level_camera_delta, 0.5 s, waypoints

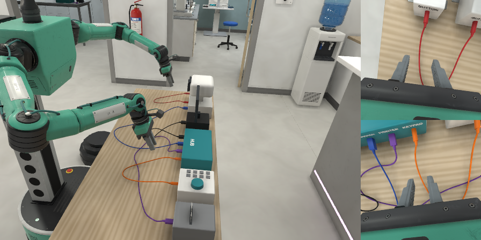R -91 647 857, 34 94 -3, -9 0 -100, 25. L -30 645 1523, 35 94 -3, -9 0 -100, 45. Base. Camera 1573, 2 52 86, 100 -4 0

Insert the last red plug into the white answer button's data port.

done
